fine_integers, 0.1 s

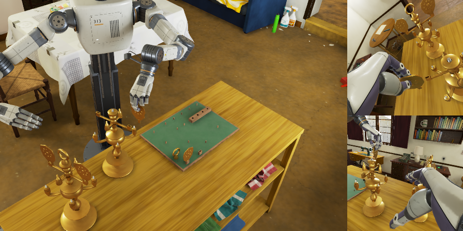R 550 -425 1178, 2 69 -72, 79 44 44, 96, tips 15 -12 123, 21 106 124, 4 106 125, -13 107 122, -28 104 102. L 675 -18 1233, 5 -5 -100, -73 68 -7, 0, tips 15 -40 124, 24 -52 126, 6 -55 125, -10 -43 56, -22 -41 51. Base. Camera 1721 -324 2156, -68 31 -66, 38 93 4
55046,-42547,117813,-11716,-23887,-9659,9600,1496,-1205,12306,2110,10566,12424,396,10634,12532,-1254,10670,12162,-2813,10437,10222,67542,-1764,123312,-12398,28565,-953,0,1457,-4007,12435,2366,-5246,12588,624,-5462,12473,-1005,-4255,5600,-2171,-4147,5127,0,0,0

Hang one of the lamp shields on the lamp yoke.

55025,-42536,117840,-11717,-23888,-9670,9600,1492,-1200,12307,2113,10562,12425,393,10631,12533,-1256,10666,12164,-2814,10434,10224,67494,-5146,124614,-10692,29250,-1183,0,1589,-5293,11976,2202,-4646,12347,581,-5010,12287,-1017,-4279,5563,-2116,-4102,5171,-6,-3,0
